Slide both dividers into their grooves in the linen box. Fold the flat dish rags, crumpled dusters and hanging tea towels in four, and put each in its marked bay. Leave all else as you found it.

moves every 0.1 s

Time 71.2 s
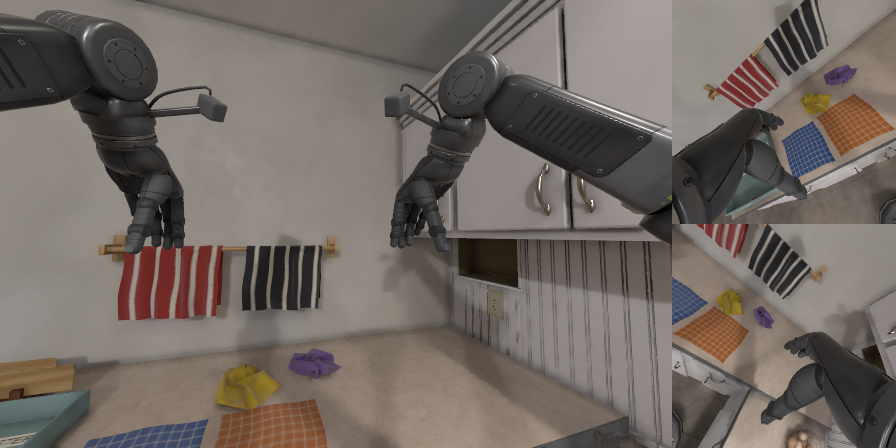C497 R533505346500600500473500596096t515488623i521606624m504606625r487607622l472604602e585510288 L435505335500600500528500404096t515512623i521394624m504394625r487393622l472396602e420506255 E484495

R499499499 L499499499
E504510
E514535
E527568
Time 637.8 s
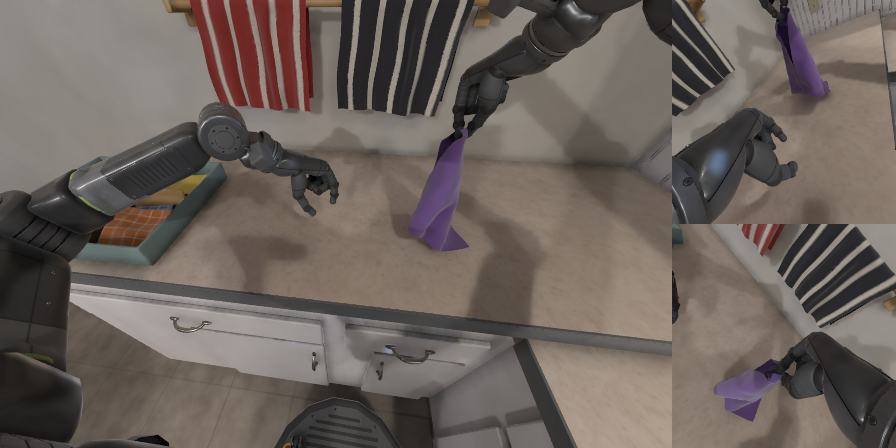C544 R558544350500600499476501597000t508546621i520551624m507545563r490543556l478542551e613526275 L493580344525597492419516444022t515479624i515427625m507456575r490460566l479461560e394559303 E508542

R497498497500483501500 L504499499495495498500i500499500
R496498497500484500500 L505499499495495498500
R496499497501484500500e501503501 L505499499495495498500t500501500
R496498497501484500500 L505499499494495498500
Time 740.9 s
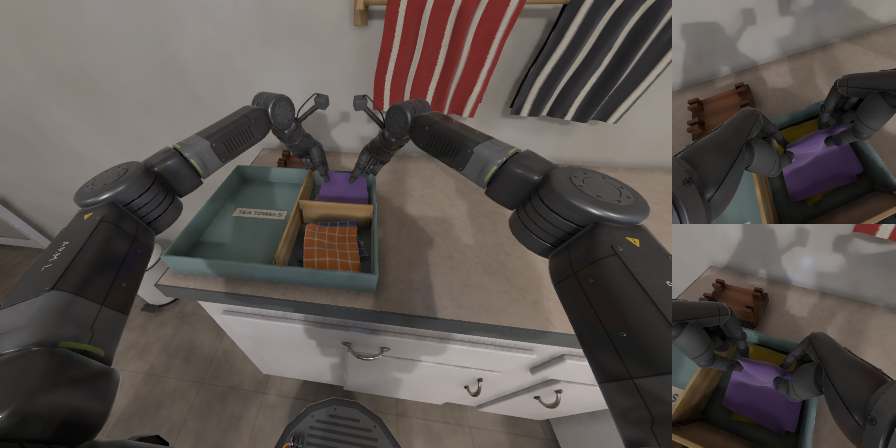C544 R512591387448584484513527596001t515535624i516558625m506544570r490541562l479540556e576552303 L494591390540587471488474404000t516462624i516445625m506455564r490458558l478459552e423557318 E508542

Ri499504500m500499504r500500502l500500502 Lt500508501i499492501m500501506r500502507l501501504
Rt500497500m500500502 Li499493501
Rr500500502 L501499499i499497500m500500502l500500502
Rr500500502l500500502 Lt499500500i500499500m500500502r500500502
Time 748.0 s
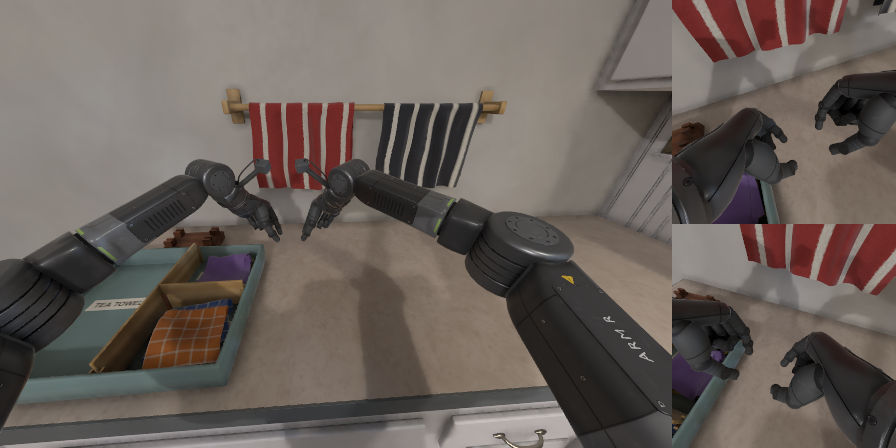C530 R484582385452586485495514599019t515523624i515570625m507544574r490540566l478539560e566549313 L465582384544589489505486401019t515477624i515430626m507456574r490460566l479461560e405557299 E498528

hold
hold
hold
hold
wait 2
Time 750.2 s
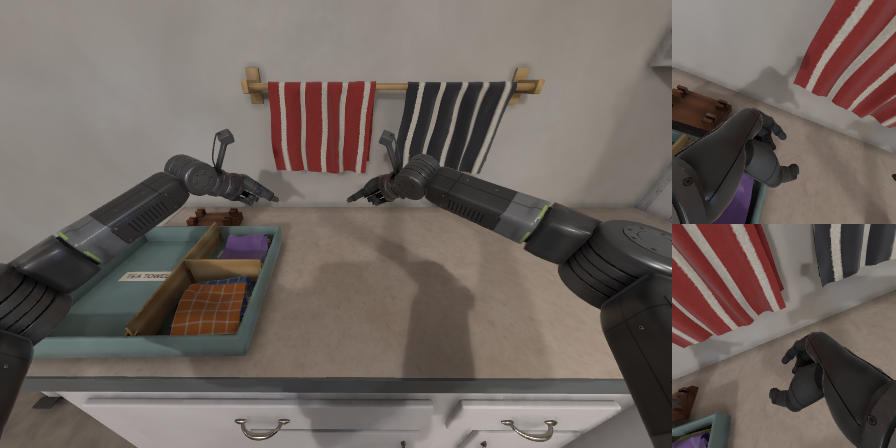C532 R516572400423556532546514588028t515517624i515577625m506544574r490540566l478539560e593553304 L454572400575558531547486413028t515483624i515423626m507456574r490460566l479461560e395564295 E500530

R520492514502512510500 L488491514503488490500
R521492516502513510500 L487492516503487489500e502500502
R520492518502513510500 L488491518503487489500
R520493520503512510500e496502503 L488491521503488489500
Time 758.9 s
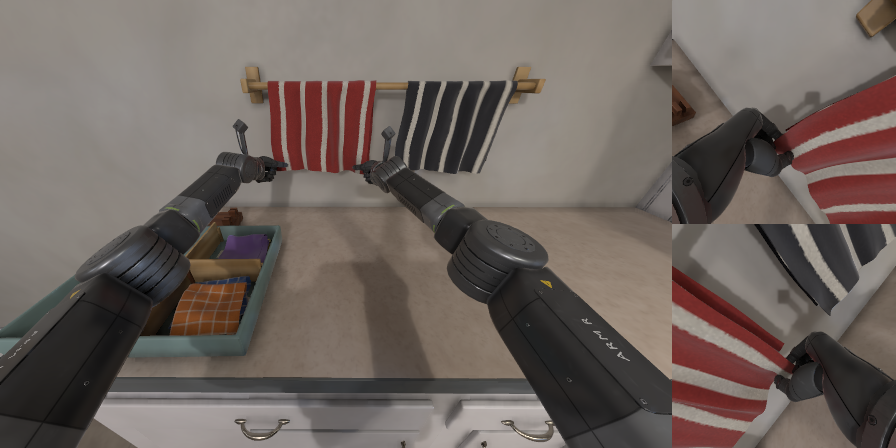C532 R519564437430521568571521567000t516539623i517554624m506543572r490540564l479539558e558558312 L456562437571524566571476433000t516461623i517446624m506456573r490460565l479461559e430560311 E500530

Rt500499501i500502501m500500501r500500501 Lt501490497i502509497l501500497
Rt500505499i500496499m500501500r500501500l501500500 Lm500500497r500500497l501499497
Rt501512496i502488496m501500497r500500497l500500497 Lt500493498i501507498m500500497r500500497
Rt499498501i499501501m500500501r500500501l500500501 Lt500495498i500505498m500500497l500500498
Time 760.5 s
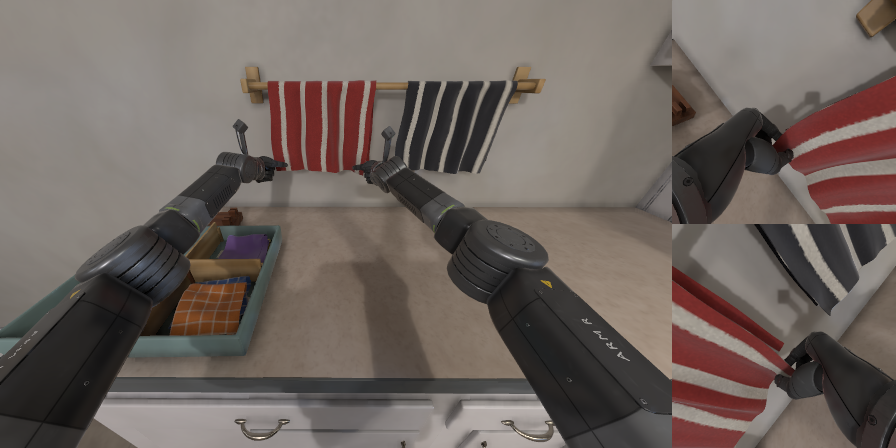C532 R519564437430521568571521567000t515539624i516553625m506544565r490541558l479541552e558558312 L456562437571524566571476433000t516459624i517447625m507455563r490458556l478458551e430560311 E500530

Lt501488496
Rm500501498r499501499l500501499
hold
Rr500502499
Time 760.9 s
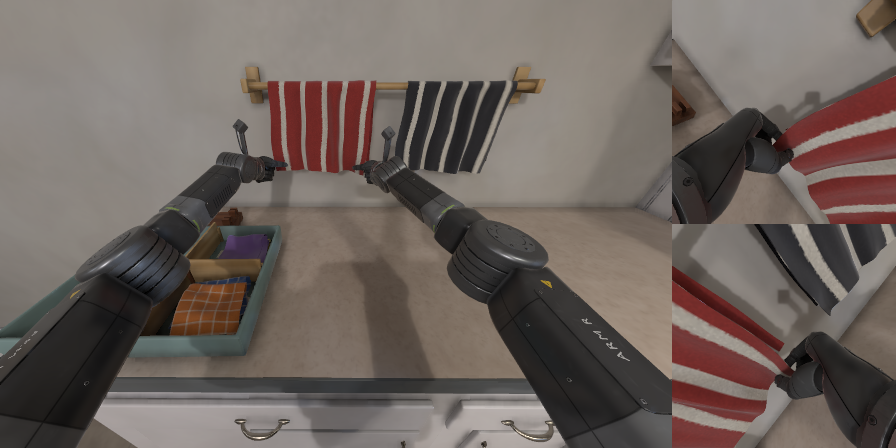C532 R519564437430521568571521567000t515539624i517553625m507545563r490542557l478542551e558558312 L456562437571524566571476433000t516459624i518447625m506455563r490457556l478458551e430560311 E500530

hold
hold
hold
hold
hold
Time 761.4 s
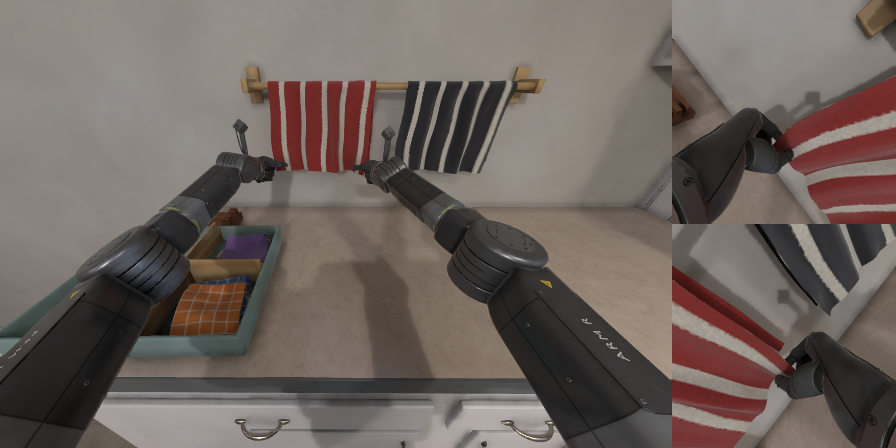C532 R519564437430521568571521567000t514539624i517553625m507545563r490543556l478542551e558558312 L456562437571524566571476433000t516459624i518447625m506455563r490457556l478458551e430560311 E500530

hold
hold
hold
hold
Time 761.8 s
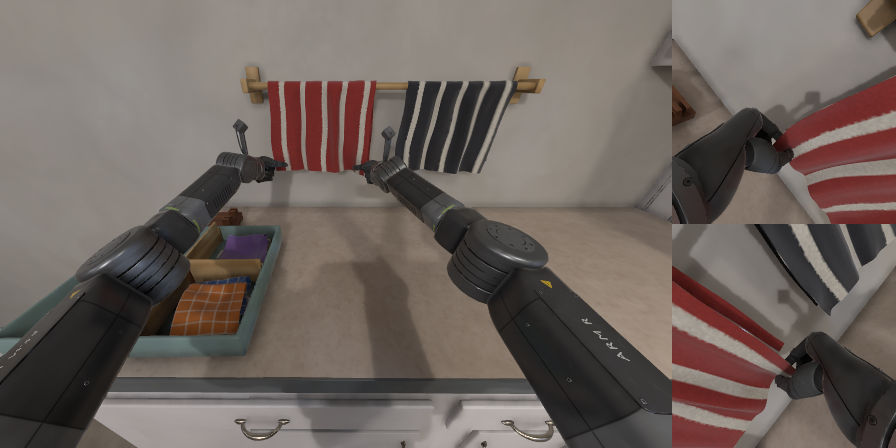C532 R519564437430521568571521567000t514540624i517553625m507545563r490543556l478542551e558558312 L456562437571524566571476433000t516459624i518447625m506455563r490457556l478458551e430560311 E500530

hold
hold
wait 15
R501497493 L500498493499500500500
R501496488498500500500e520495499 L500497488499501500500e484500496
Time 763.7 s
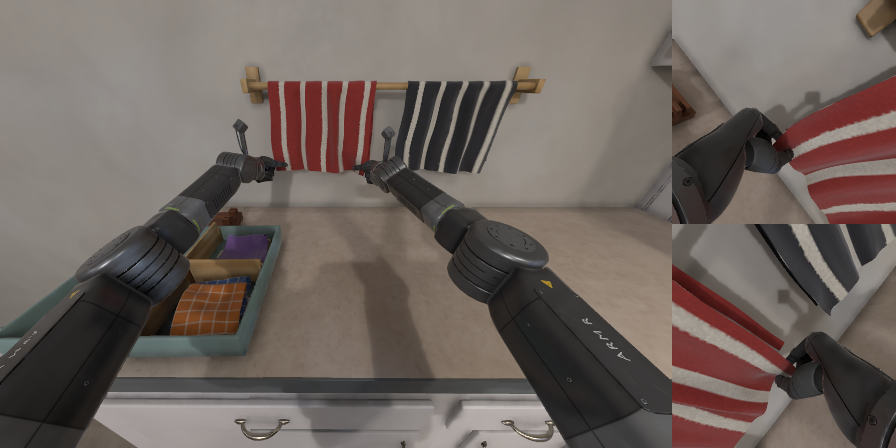C532 R519564436429521568571521567000t514540624i517553625m507545563r490543556l478542551e559558312 L456562436571524566571475434000t516459624i518447625m506455563r490457556l478458551e429560311 E500530

R502495481497500500500 L500496482498501500500
R501494476496499500500 L501495477497502500500
R502493473496499501500 L501495473496502500500
R502493472495499501500 L501496472496502500500
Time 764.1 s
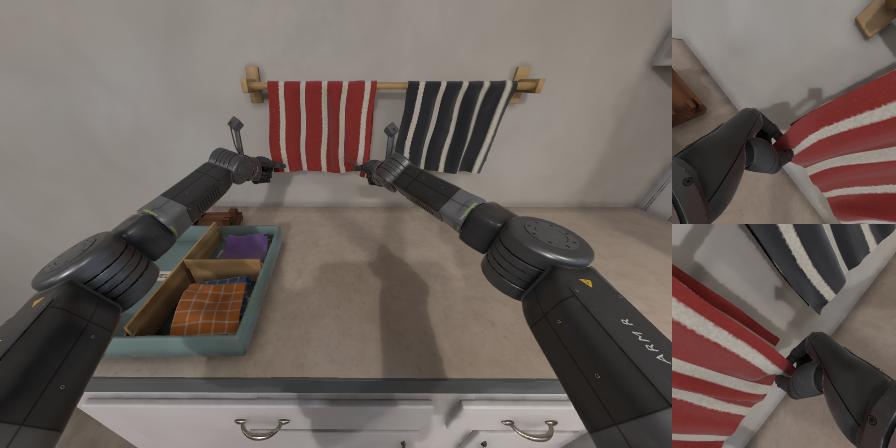C532 R519562429429524567571524566000t514540624i517553625m507545563r490543556l478542551e572556311 L456561429572526564569473433000t516459624i518447625m506455563r490457556l478458551e417561307 E500530

R503493472495499500500 L501496472496502499500
R502494473495498500500e524492492 L501496473496503499500
R503494473495498500500 L501496473496503499500
R502494474494498500500 L501496473496502499500
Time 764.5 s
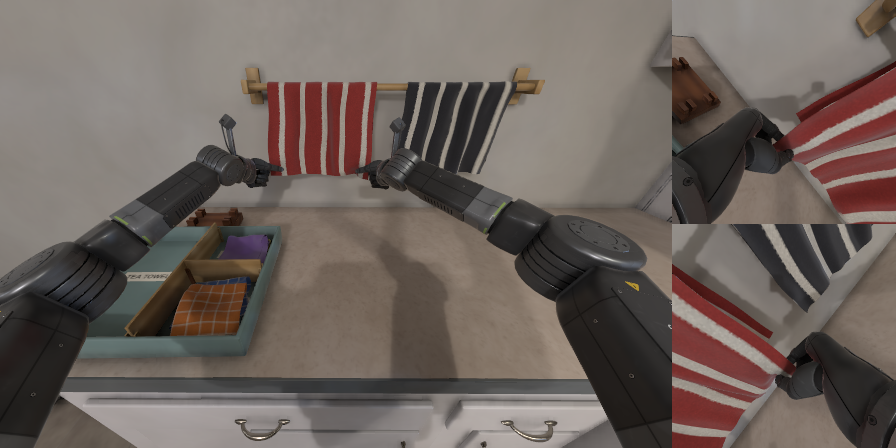C532 R520561419428528564570529566000t514540624i517553625m507545563r490543556l478542551e582554308 L456560419574529561567469433000t516459624i518447625m506455563r490457556l478458551e408562303 E500530

R503496474494498501500 L501498473496501499500
R502496475494498501500 L501497473496501499500
R503497475495498500500 L501497473495502499500e484495491
R503496475495498500500 L501497473495502499500
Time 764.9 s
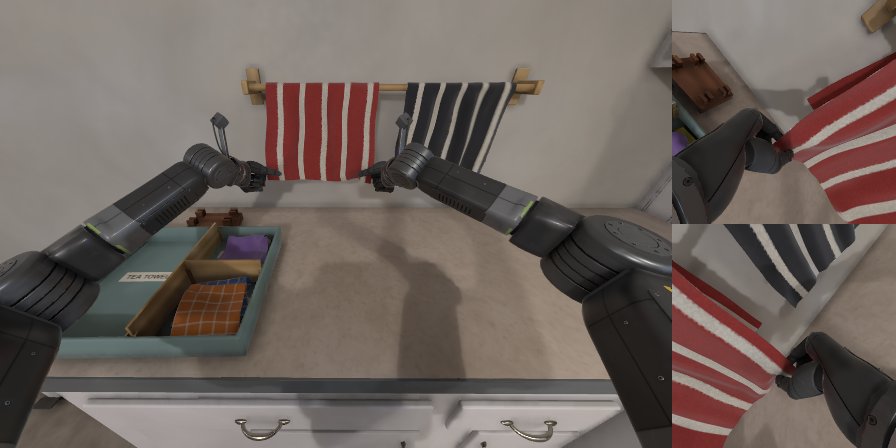C532 R521560409427532560568534565000t514540624i517553625m507545563r490543556l478542551e589552306 L456560409575531558566464434000t516459624i518447625m506455563r490457556l478458551e400562299 E500530

R504497475495498500500e515495493 L501498473495501499500
R503498476494498500500e512493493 L502498473495500499500
R503500476494498500500e512494493 L502499473495500499500
R503497477495498501500 L503497473496501499500
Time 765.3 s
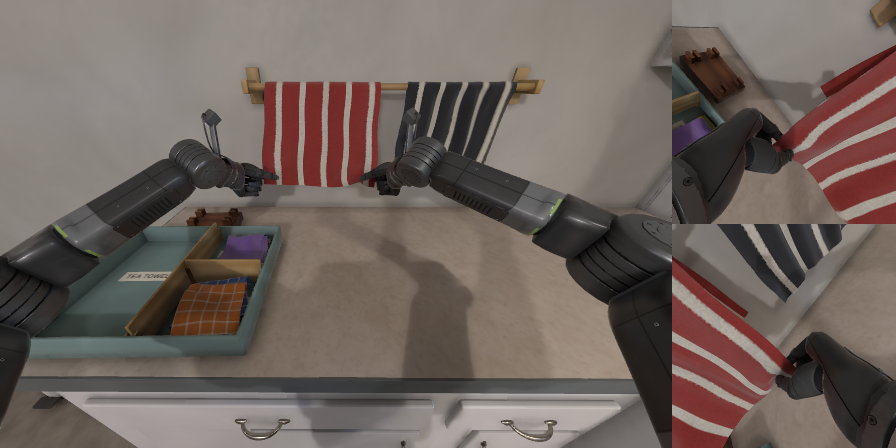C532 R522560400425536556567539564000t514540624i517553625m507545563r490543556l478542551e595551303 L457559399576533556565459436000t516459624i518447625m506455563r490457556l478458551e395561295 E500530

R504502477494498500500 L503503473495501499500
R504499478494497500500 L503499474495500499500
R504498477494497500500 L503499474494500499500
R505499477495497500500 L503499473494500498500
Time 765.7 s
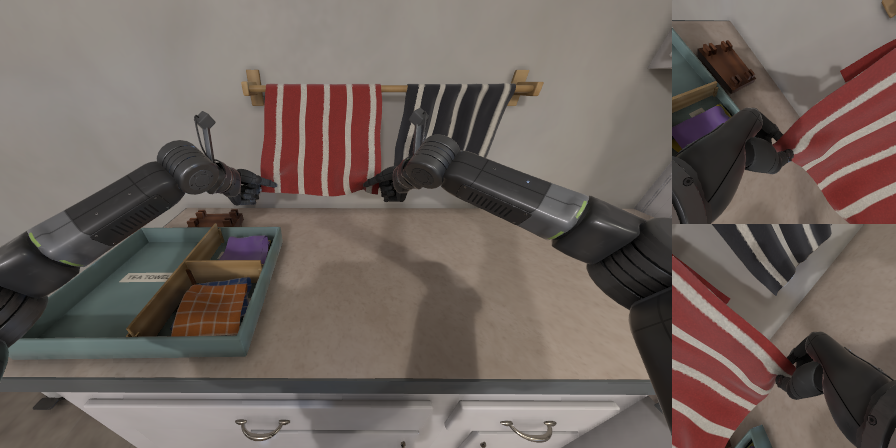C532 R523561392424540551565544562000t513540624i517553625m507545563r490543556l478542551e600550300 L458561389576536554565454440000t516459624i518447625m506455563r490457556l478458551e391561292 E500530

R504499477495497500500 L504499473495500498500
R504500478494497500500 L504500473495500498500
R505501478494497500500 L505501473494500498500
R505501479494497500500e510496491 L505501474494500498500
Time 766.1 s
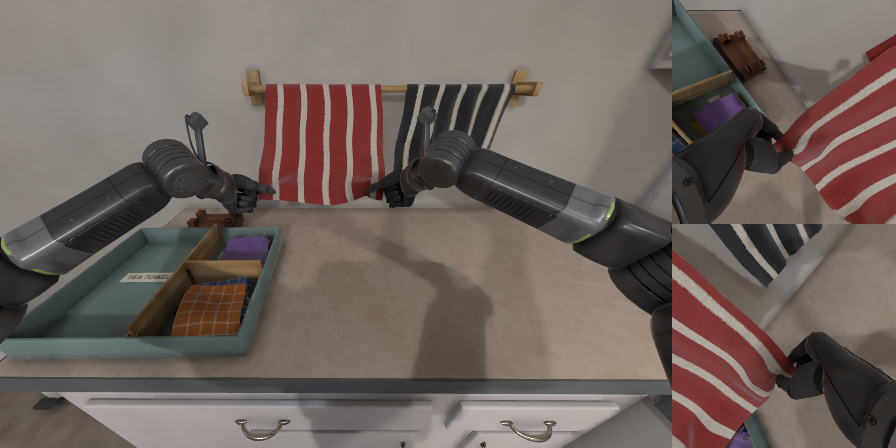C532 R525561384422544545562549561000t513540624i517553625m507545563r490543556l478542551e604550297 L459561379577538551563447443000t516459624i518447625m506455563r490457556l478458551e387561289 E500530

R505501479494497500500 L505501473494500498500
R505501479494497500500 L505501473494501498500
R505502479494497500500 L504502473494500498500
R506502480495497501500 L505502474494500498500
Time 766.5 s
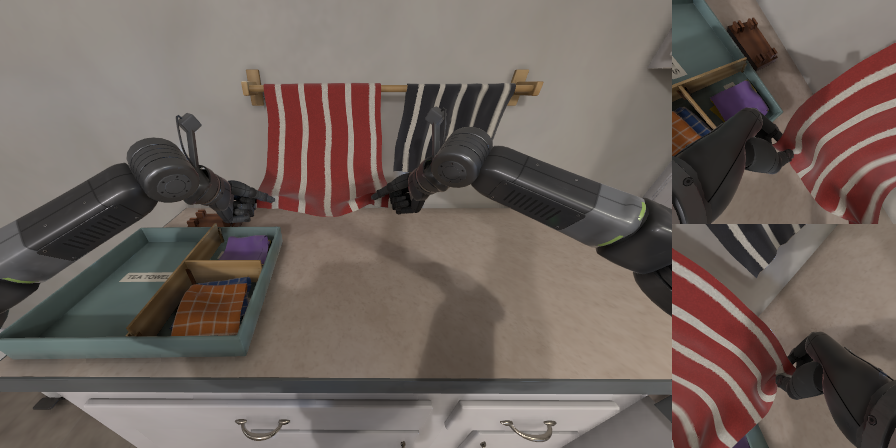C532 R527562375420547538560553559000t513540623i517553625m507545563r490543556l478542551e608549294 L461562369578539548562441448000t516459624i518447625m506455563r490457556l478458551e385561286 E500530

R505502481495497501500 L505503476494500498500
R505503483495497500500 L505502477495500498500
R504503486495497500500 L504502481496500499500e495497495
R503502489e505499495 L503501485497500499500
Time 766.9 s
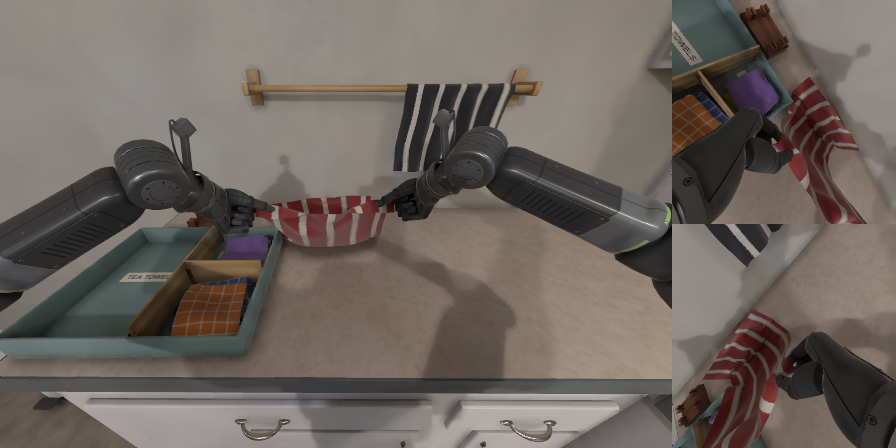C532 R528563370419548533558557558000t513540623i517553625m507545563r490543556l478542551e611550292 L462563361579540546561437452000t516459624i518447625m506455563r490457556l478458551e383560284 E500530

R502500493498499500500 L501500492
L501498496499500500500
hold
R500500499
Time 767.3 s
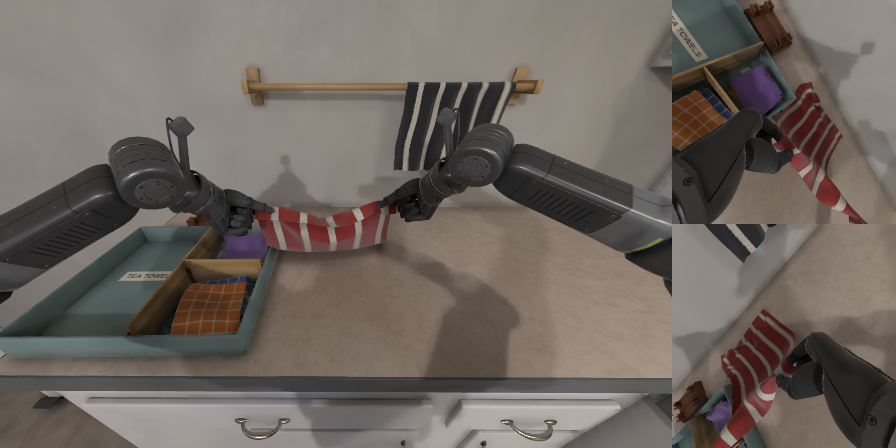C532 R529563367418549531557559557000t513540623i516553625m507545563r490543556l478542551e612548291 L463563358579541546560435454000t516459624i518447625m506455563r490457556l478458551e382559284 E500530

hold
hold
R500498499
R500498500 L500499500
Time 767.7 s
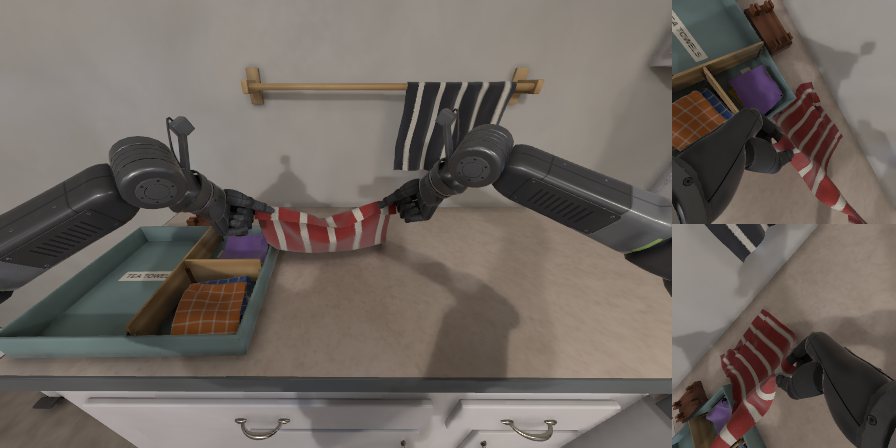C532 R529563367418549531557559557000t513540623i516553625m507545563r490543556l478542551e612548290 L463563358579541545560435454000t516459624i518447625m506455563r490457556l478458551e382559284 E500530

R499498501
L500499500
hold
hold
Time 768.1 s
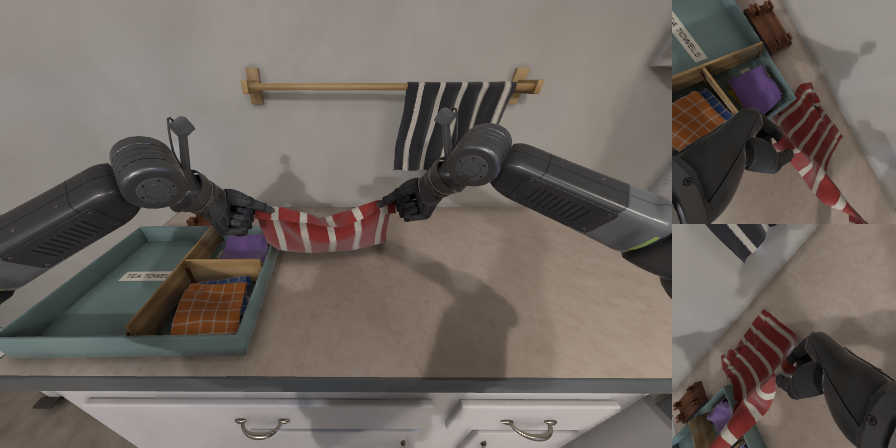C532 R529563368418549531557559557000t513540623i516553625m507545563r490543556l478542551e611548291 L463563359579541546560435454000t516459624i518447625m506455563r490457556l478458551e383559284 E500530

hold
hold
L501498499
R502494499 L501494500
R504489498501500500500 L503488501501501500500
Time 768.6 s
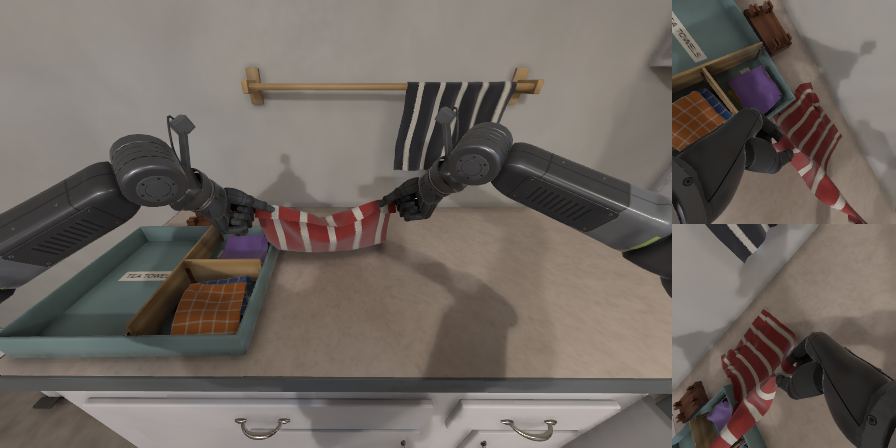C532 R529563368418549531557559557000t513540623i516553625m507545563r490543556l478542551e611548291 L463562359579541546560435454000t516459624i518447625m506455563r490457556l478458551e383559284 E500530

R506481498502501501500 L504481501
R507477497502501501500 L505477502502501500500
R508473497502501501500 L506473502502501501500
R508471497502501501500 L506472502503502501500
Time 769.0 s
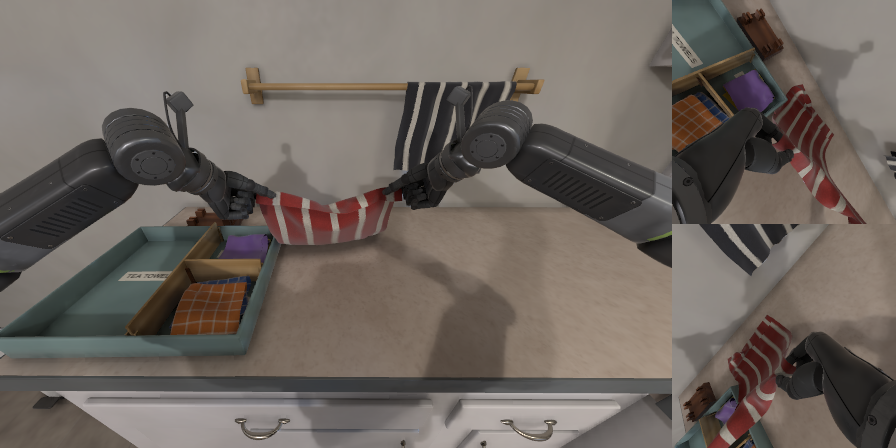C532 R531555367418548533557558558000t513540623i516553625m507545563r490543556l478542551e612546290 L465554360579540545560437451000t516459624i518447625m506455563r490457556l478458551e385556287 E500530

R508470497503501501500 L506471501
R508470497503501501500 L505470501503502500500
R507471496502501501500 L505470500
R506471496502501502500 L505471499503501500500
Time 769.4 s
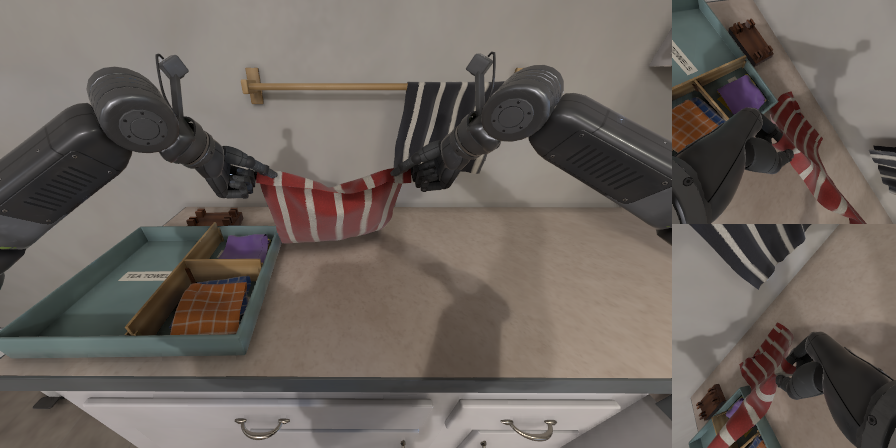C532 R534542366418545535557557559000t513540623i516553625m507545563r490543556l478542551e612542288 L467542361580539544559439448000t516459624i518447625m506455563r490457556l478458551e389551289 E500530

R505471495e499487496 L505471499503501500500
R504471495502500501500 L503472499503502500500e507486503
R504471494503500501500 L502471498e508484503
R503471494503500502500 L501471498502502500500e507485502
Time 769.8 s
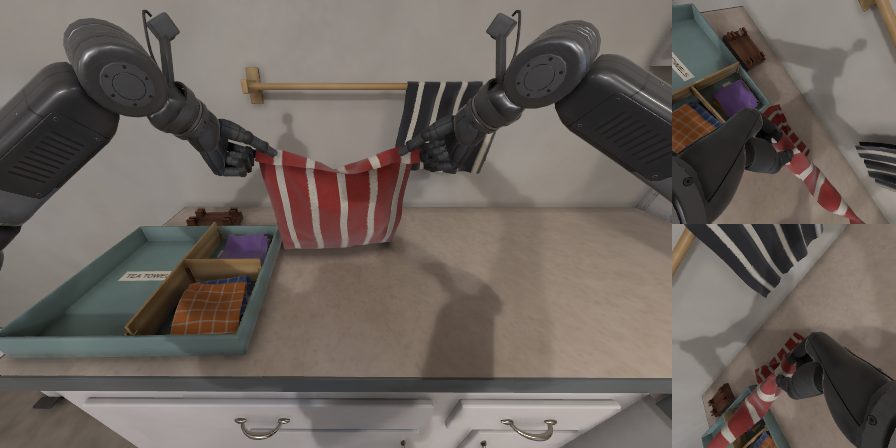C532 R536531365417542537556556561000t513540623i516553625m507545563r490543556l478542551e612538287 L468531361581538544558440445000t516459624i518447625m506455563r490457556l478458551e392545291 E500530

R503472493502500502500 L502471496502501500500e507486502
R502471492502500502500 L502471495503501500500e506487501
R502471490 L502470493503501500500e507486501
R502471488502500501500 L500471491502502500500e505486499
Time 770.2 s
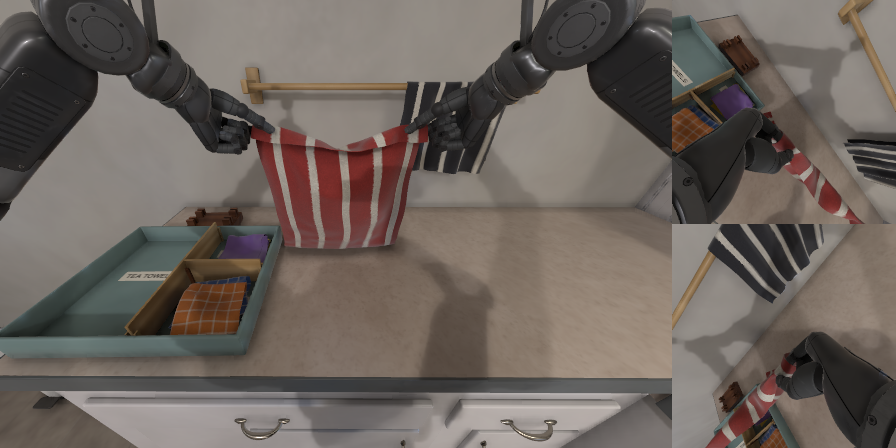C532 R537520362416540538555556562000t513540623i516553625m507545563r490543556l478542551e611534286 L469520359582537544557442442000t516459624i518447625m506455563r490457556l478458551e394540291 E500530

R501471486502499502500 L501470489502502500500
R502470485503499502500 L501471488502502499500
R502472485 L501472487502502499500
R501472484502500501500 L501472487502502500500
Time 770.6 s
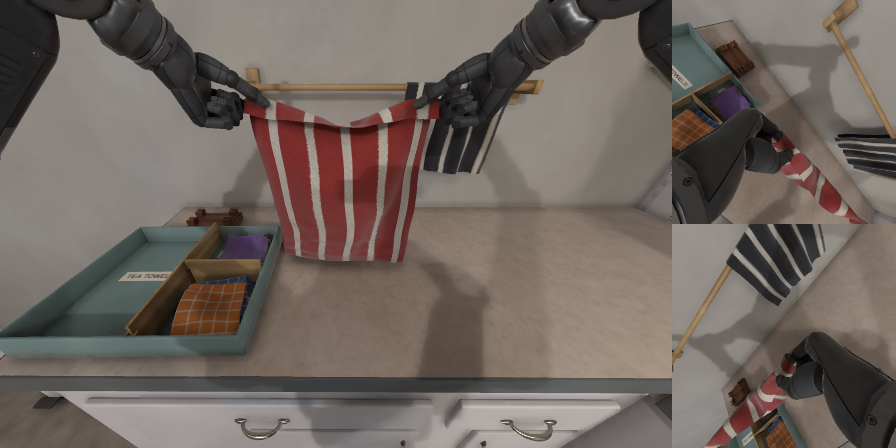C532 R538510357415537538553555564000t513540623i516553625m507545563r490543556l478542551e611530284 L469509355584535542555443439000t516459624i518447625m506455563r490457556l478458551e396535291 E500530

R500474483502500502500 L500473486503501500500
R501473482 L500474485
R501475482502500501500 L500475484502501500500
R500476482 L500476484
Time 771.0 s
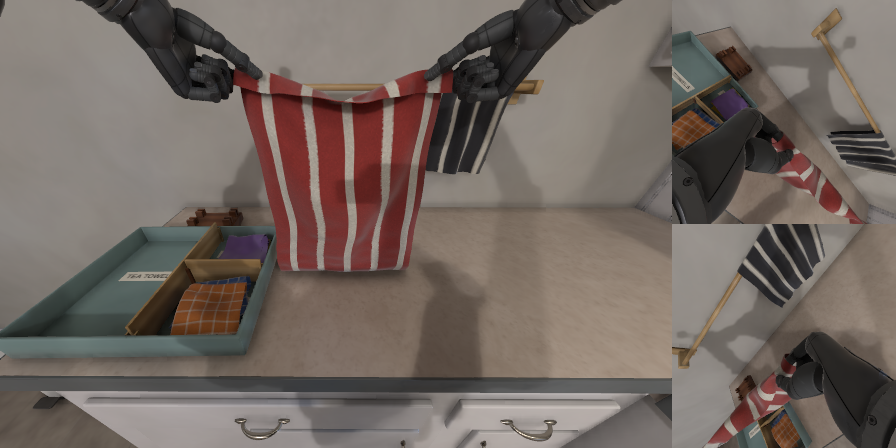C532 R538500351415534539552555565000t513540623i516553625m507545563r490543556l478542551e610526283 L470500350584534542554445437000t516459624i518447625m506455563r490457556l478458551e398530290 E500530

R500478481 L500478484502501500500
R500479480501500500500 L500479483
R499480479502500500500 L499479481502501499500
R499481478 L499480479
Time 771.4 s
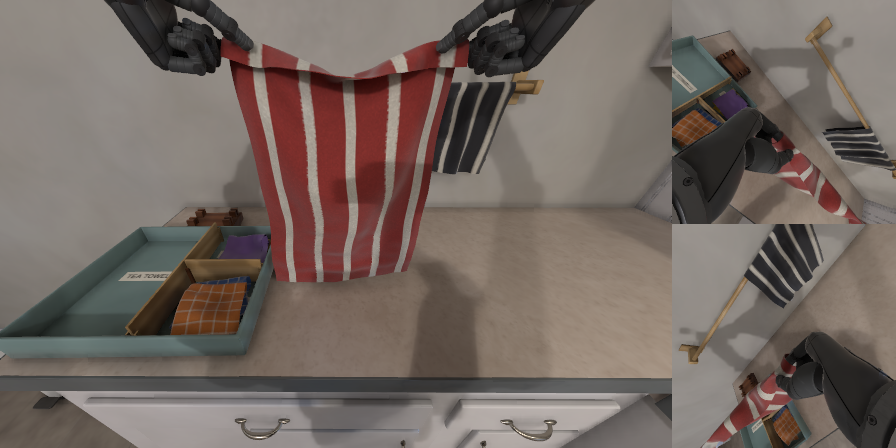C532 R538493344415534540552554566000t513540623i516553625m507545563r490543556l478542551e609522281 L470492343585533542553446435000t516459624i518447625m506455563r490457556l478458551e399525288 E500530

R499481476e500489490 L498481477501501500500
R499482474501500500500 L499482476e499488490
R499482473 L498483475501501500500
R499483472501501500500 L498484474
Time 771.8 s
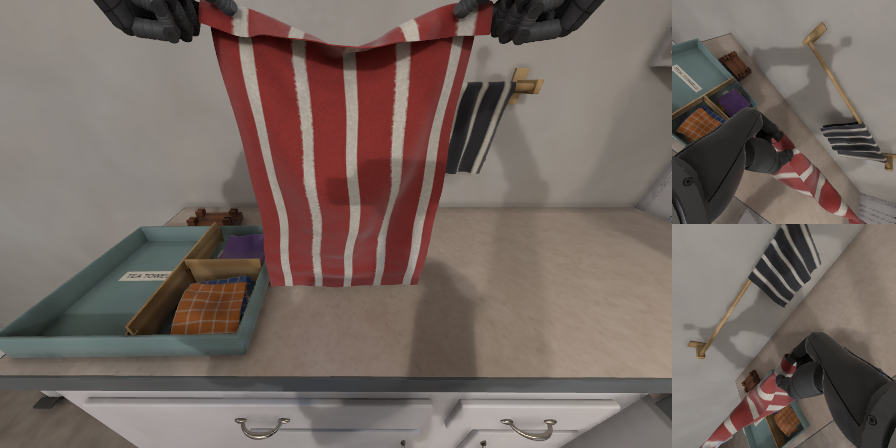C532 R538486334415533541552553567000t513540623i517553625m507545563r490543556l478542551e609518277 L469485335585533541553447434000t516459624i518447625m506455563r490457556l478458551e399521285 E500530

R498485473501501500500 L498485474501501500500
R498487475 L498486475
R499490479501500500500 L498490479e498491490
R499493484 L499493484501500500500e496492490
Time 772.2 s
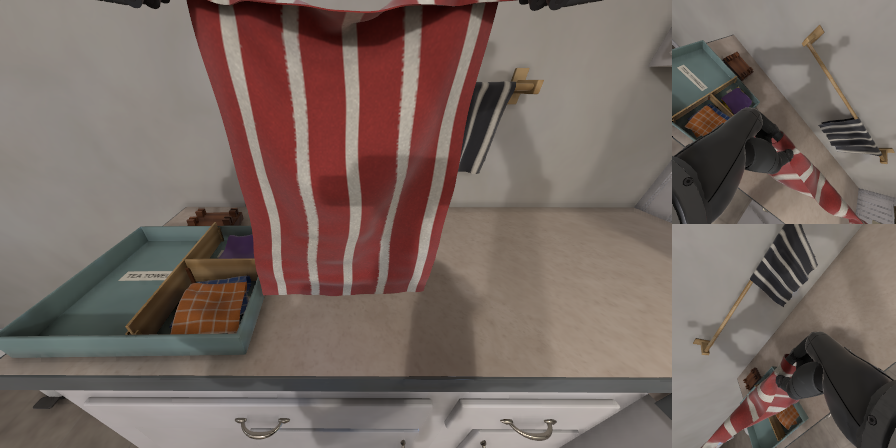C532 R537481326415532542553552567000t513540623i516553625m507545563r490543556l478542551e609515274 L468481326585532541552447433000t516459624i518447625m506455563r490457556l478458551e399517282 E500530

R500496491 L499496492e497495493
L500498497
hold
hold
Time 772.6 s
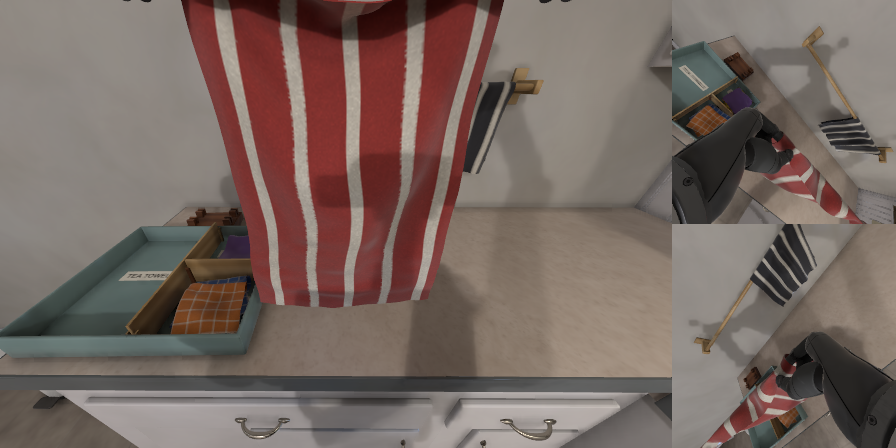C532 R537481324415532542553552567000t513540623i517553625m507545563r490543556l478542551e609515273 L468480325585532542553448433000t516459624i518447625m506455563r490457556l478458551e398516280 E500530

hold
hold
hold
R499499500
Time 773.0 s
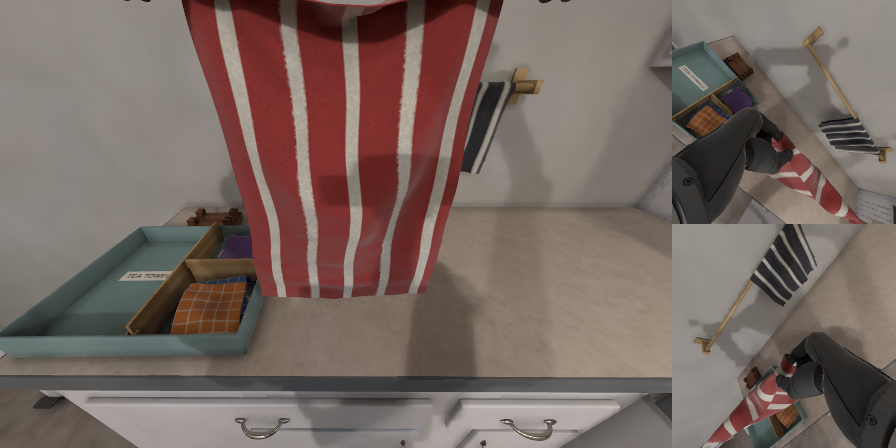C532 R537481324415532542553552567000t513540623i517553625m507545563r490543556l478542551e609515273 L468480325585532542552448433000t516459624i518447625m506455563r490457556l478458551e398516280 E500530

L499500500
hold
hold
hold
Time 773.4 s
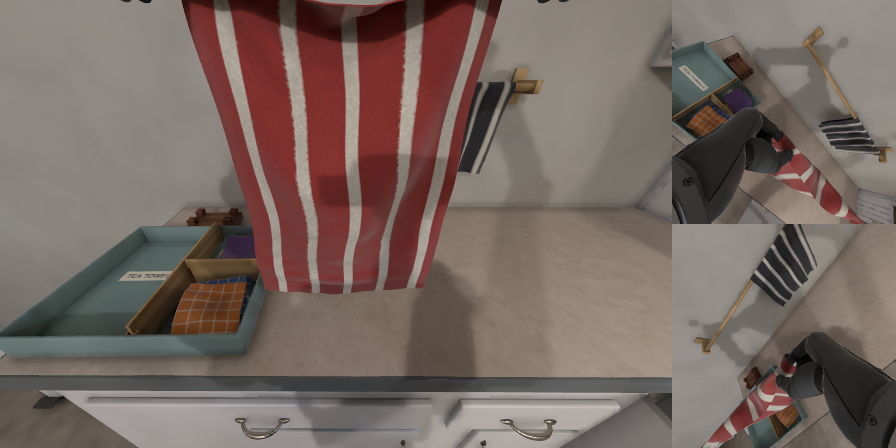C532 R537481324415532542553552567000t513540623i517553625m507545563r490543556l478542551e609514273 L468481325585532542552448433000t516459624i518447625m506455563r490457556l478458551e398516280 E500530

hold
B500499500
B496491500
B490477500
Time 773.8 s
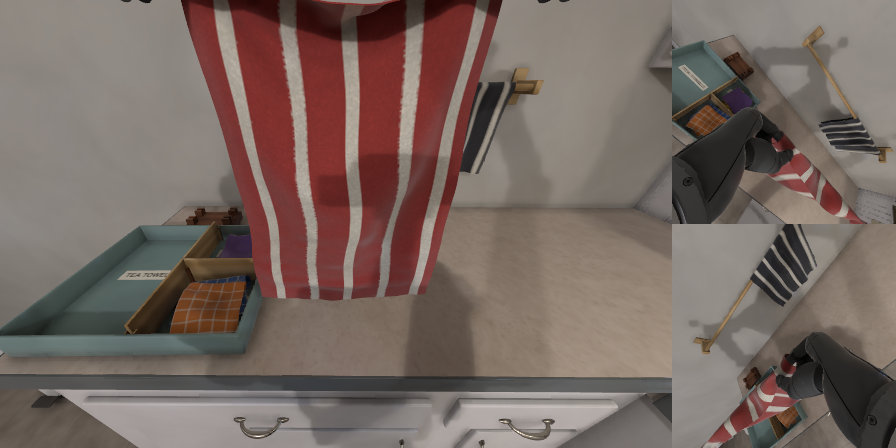C532 R537481324415533542553552567000t513540623i516553625m507545563r490543556l478542551e610514273 L468481325585532541552447433000t516459624i518447625m506455563r490457556l478458551e398516280 E500530

B484464499
B482457499
B482458499
B486468500
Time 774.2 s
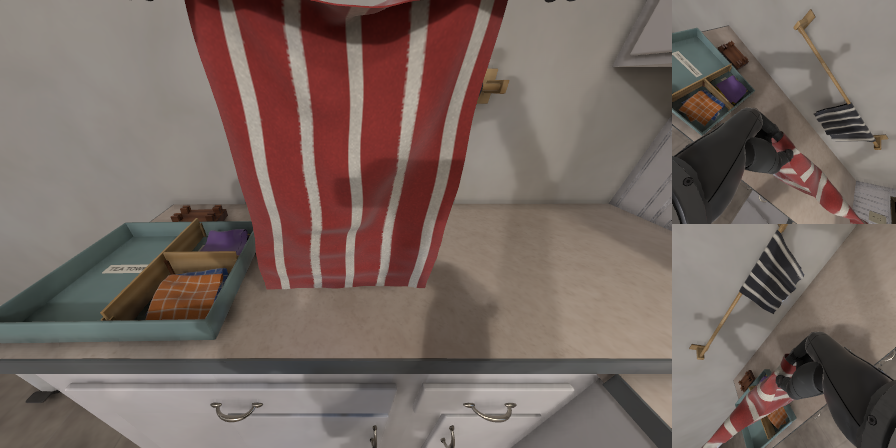C532 R538481324415531542552552567000t513540623i516553625m507545563r490543556l478542551e606515275 L469480324585533542553448433000t516459624i518447625m506455563r490457556l478458551e394516282 E500530

B493484500
hold
R484500507
hold
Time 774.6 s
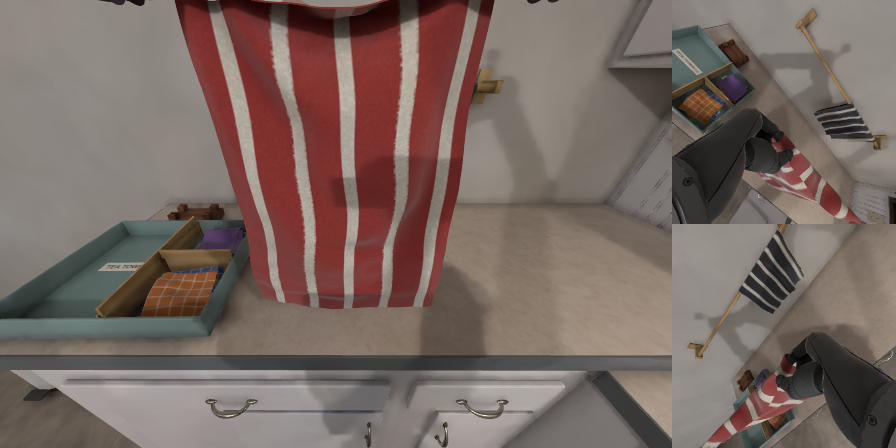C532 R535481325415533542553552567000t513540623i517553625m507545563r490543556l478542551e608514274 L466481325585532542552447433000t516459624i518447625m506455563r490457556l478458551e396517280 E500530

hold
hold
L509497496500500501500
hold
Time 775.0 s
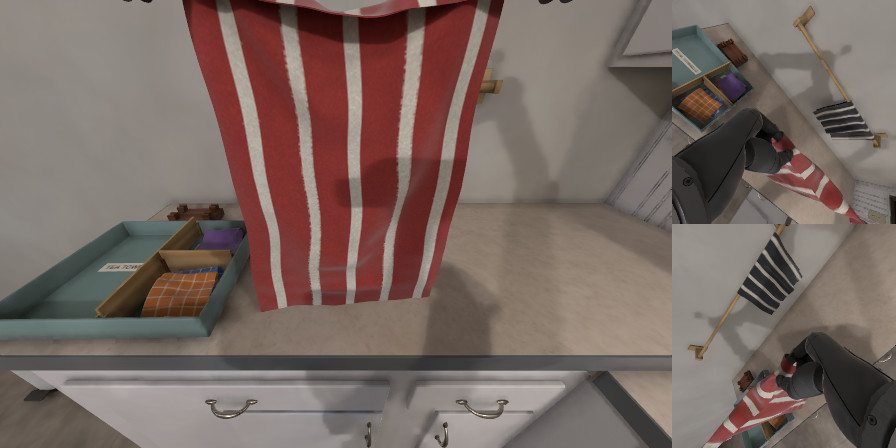C532 R537481324415532542553552567000t513540623i516553625m507545563r490543556l478542551e608515274 L468480325585533541553448433000t516459624i518447625m506455563r490457556l478458551e397516281 E500530

hold
hold
L497500501
hold
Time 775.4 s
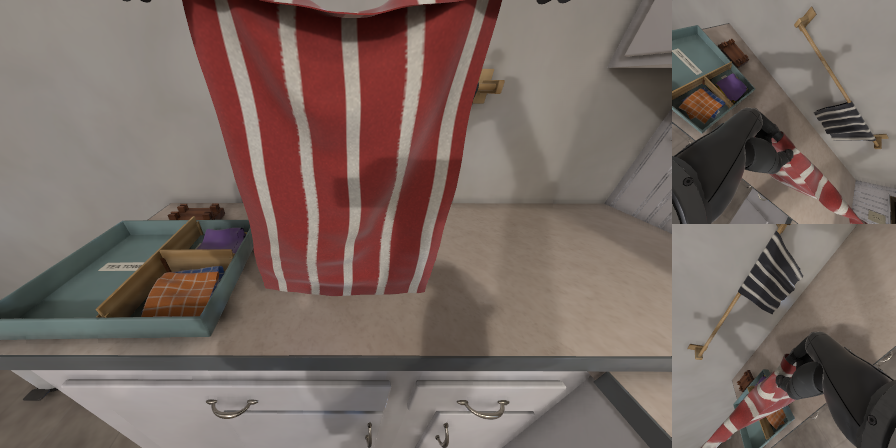C532 R537481324415533542553552567000t513540623i516553625m507545563r490543556l478542551e609515273 L468481325585532541553448433000t516459624i518447625m506455563r490457556l478458551e398516280 E500530

L502499499
E500511
E500530
E500548
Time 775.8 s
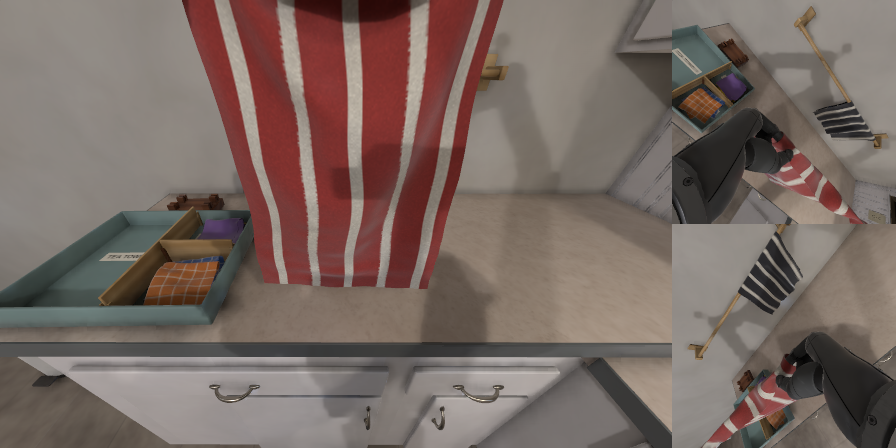C536 R537479325415532542553552567000t513540623i516553625m507545563r490543556l478542551e609513274 L468479325585532541553448433000t516459624i518447625m506455563r490457556l478458551e398515281 E500534

E500549
hold
hold
hold
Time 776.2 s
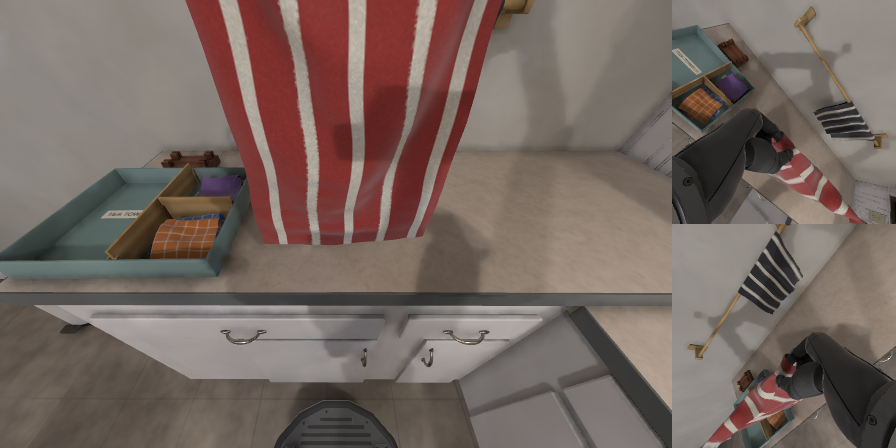C544 R537477325415532542553552567000t513540623i516553625m507545563r490543556l478542551e609510274 L468476326585532541552448433000t516459624i518447625m506455563r490457556l478458551e398512282 E500542

hold
hold
hold
hold
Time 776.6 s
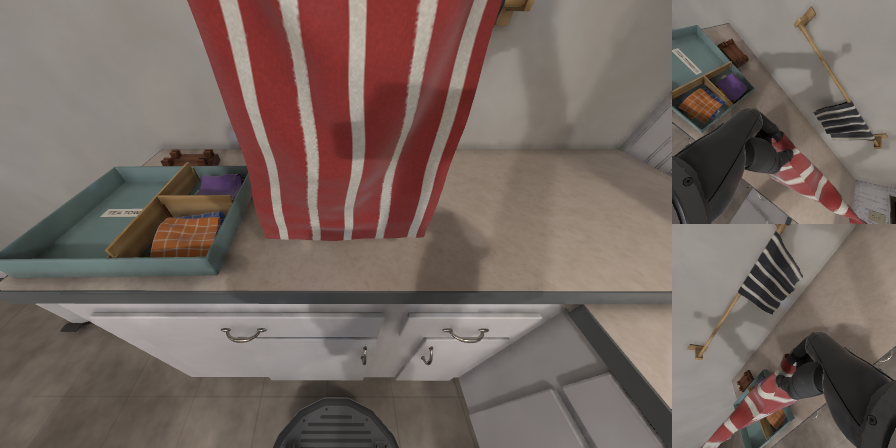C544 R537476325415532542553552567000t513540623i516553625m507545563r490543556l478542551e609510274 L468476326585532541553448433000t516459624i518447625m506455563r490457556l478458551e398512282 E500542

hold
hold
hold
hold
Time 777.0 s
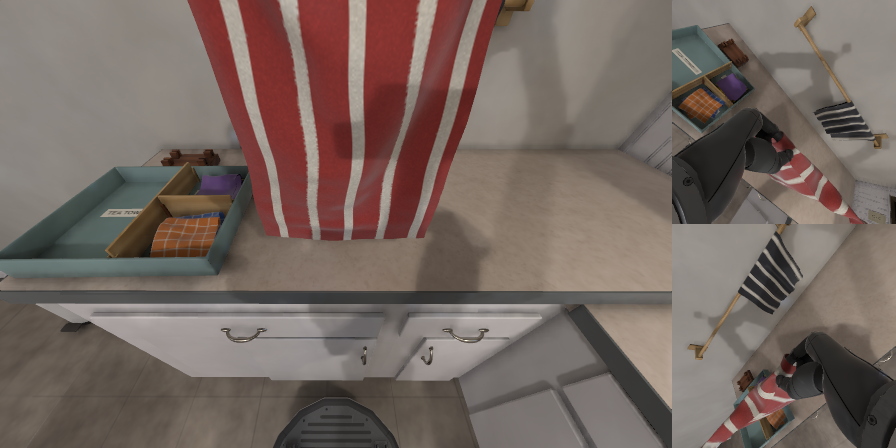C544 R537476325415532542553552567000t513540623i516553625m507545563r490543556l478542551e609510274 L468476326585532541552448433000t516459624i518447625m506455563r490457556l478458551e398512282 E500542

hold
hold
hold
hold
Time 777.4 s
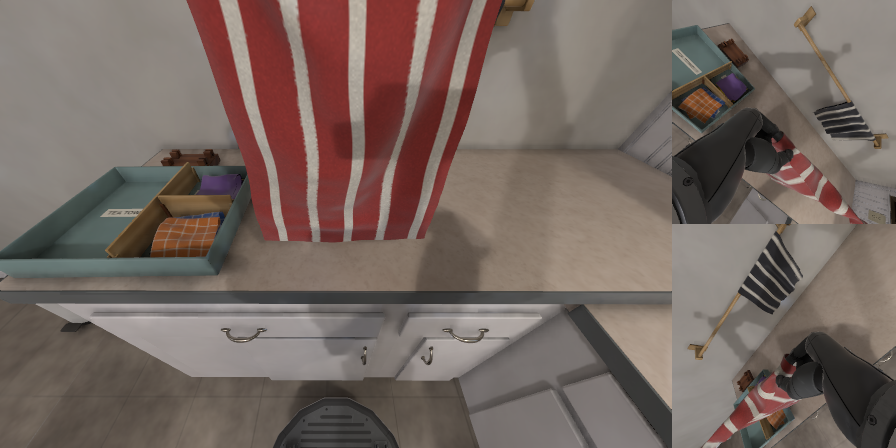C544 R537476325415532542553552567000t513540623i516553625m507545563r490543556l478542551e609510274 L468476326585532541552448433000t516459624i518447625m506455563r490457556l478458551e398512282 E500542

hold
hold
hold
R500504497 L499504497
R499509495 L499509494
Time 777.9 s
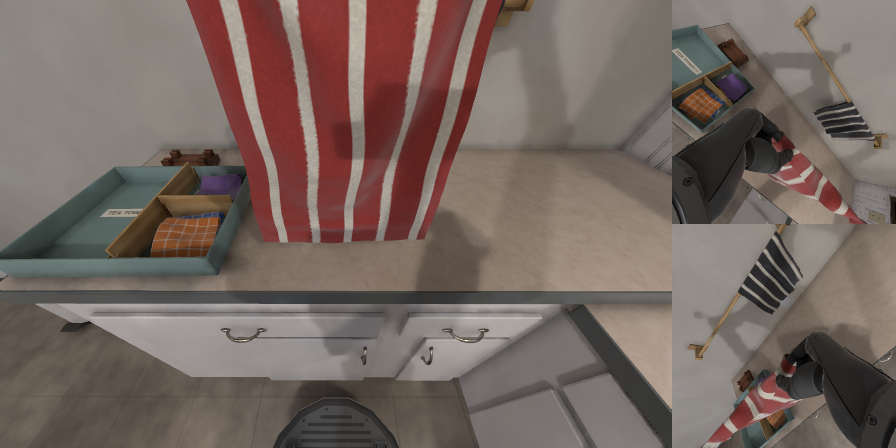C544 R537476325415532542553552567000t513540623i516553625m507545563r490543556l478542551e609510274 L468476326585532541553448433000t516459624i518447625m506455563r490457556l478458551e398512282 E500542

R499514494500501499500 L498514492500499501500
R498517494 L498518493
R499520495 L498521495500499501500
R499522497 L499522497
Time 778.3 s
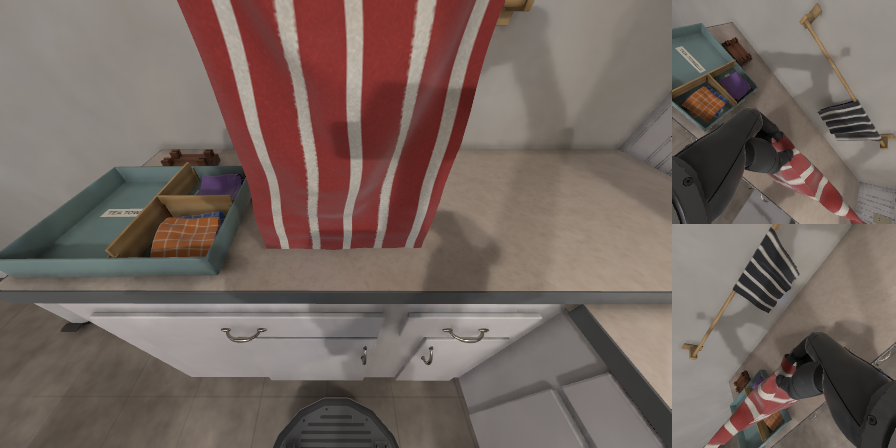C544 R537483323416533543554551567000t513540623i516553625m507545563r490543556l478542551e613514274 L468483323584533542554448433000t516459624i518447625m506455563r490457556l478458551e394516281 E500542

R499522500 L499522500500499501500
R499522504 L499522504
R500521510 L500522510
R500520515 L500520515
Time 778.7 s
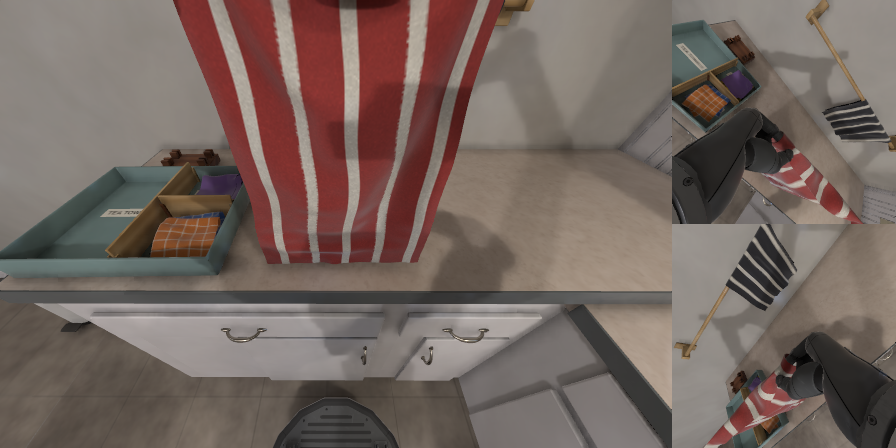C544 R536492325416533543554552567000t513540623i516553625m507545563r490543556l478542551e616519274 L468492325584533543555449434000t516459624i518447625m506455563r490457556l478458551e390521282 E500542

R500517518499500499500 L500518518
R501515519 L500515519
R500513520 L499513520
R500513521e502507503 L500512521
